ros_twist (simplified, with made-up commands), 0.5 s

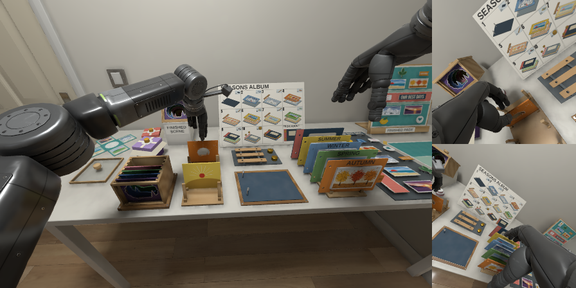R 530 -243 306, 0 0 -100, 100 0 0, 96, tips 15 -12 123, 21 106 124, 4 106 125, -13 107 122, -28 104 102. L 680 125 132, -14 -3 -99, -98 -15 14, 15, tips 15 -32 125, 24 -61 125, 6 -61 125, -10 -41 66, -21 -39 59. Base. Camera 186 10 415, 84 11 -54, 11 -99 -2

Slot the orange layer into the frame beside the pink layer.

right_twist: {linear: {x: 0.000, y: 0.000, z: 0.000}, angular: {x: 0.00, y: 0.00, z: 0.00}}
right_gripper: {position: 0.096}
right_thumb: {thumb_x: 0.000, thumb_y: 0.000, thumb_z: 0.000}
right_index: {index_x: 0.000, index_y: 0.000, index_z: 0.000}
right_middle: {middle_x: 0.000, middle_y: 0.000, middle_z: 0.000}
right_ring: {ring_x: 0.000, ring_y: 0.000, ring_z: 0.000}
right_little: {little_x: 0.000, little_y: 0.000, little_z: 0.000}
left_twist: {linear: {x: -0.002, y: 0.000, z: -0.030}, angular: {x: 0.00, y: 0.00, z: 0.00}}
left_gripper: {position: 0.000}
left_thumb: {thumb_x: 0.001, thumb_y: -0.023, thumb_z: 0.000}
left_index: {index_x: 0.000, index_y: 0.016, index_z: 0.000}
left_middle: {middle_x: 0.000, middle_y: 0.017, middle_z: 0.000}
left_ring: {ring_x: 0.000, ring_y: 0.000, ring_z: 0.000}
left_little: {little_x: 0.000, little_y: 0.000, little_z: 0.000}
cmd_vel: {linear: {x: 0.000, y: 0.000}, angular: {z: 0.000}}
